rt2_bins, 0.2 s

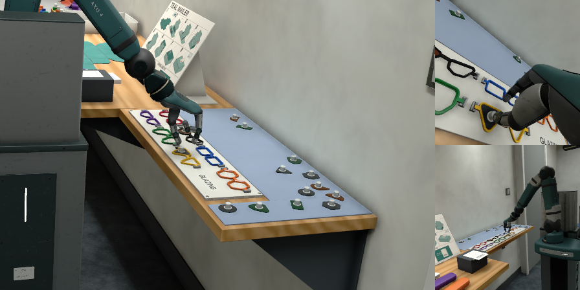R -13 -419 45, -1 -10 -99, -22 -97 10, 13, tips 15 27 124, 15 66 126, 6 44 72. Base. Camera -1666 203 653, 87 -37 -33, -36 -93 11

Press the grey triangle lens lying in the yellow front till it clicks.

0 126 123 127 128 128 128 222 128 128 128 128 128 128 128 128 129 128 128 128
